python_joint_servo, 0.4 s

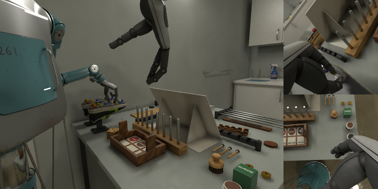R joints 84 18 -70 82 -84 95 -115, 412 -6 423, -72 23 -66, 69 19 -70, 96, tips 15 -12 123, 21 106 124, 4 106 125. L joints -36 20 65 107 61 -69 -31, 146 604 195, -1 0 -100, -95 -31 1, 11, tips 15 -28 125, 15 -66 126, 6 -43 74. Torso joints 477. Base. Camera 482 -394 416, -13 97 -18, 99 13 -4
right.servo_j([1.459, 0.307, -1.215, 1.424, -1.470, 1.660, -2.013])
right.gripper.move(0.096)
right.move_thumb(0.015, -0.012, 0.123)
right.move_index(0.021, 0.106, 0.124)
right.move_middle(0.004, 0.106, 0.125)
left.servo_j([-0.636, 0.348, 1.142, 1.864, 1.071, -1.212, -0.537])
left.gripper.move(0.011)
left.move_thumb(0.015, -0.028, 0.125)
left.move_index(0.015, -0.066, 0.126)
left.move_middle(0.006, -0.043, 0.074)
torso.move(0.477)
base.move(0.000, 0.000, 0.000)

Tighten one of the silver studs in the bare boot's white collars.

right.servo_j([1.460, 0.307, -1.214, 1.424, -1.470, 1.660, -2.013])
left.servo_j([-0.345, 0.118, 1.088, 2.120, 0.199, -1.397, 0.346])
left.move_thumb(0.016, -0.029, 0.125)
left.move_index(0.015, -0.065, 0.126)
left.move_middle(0.007, -0.043, 0.074)
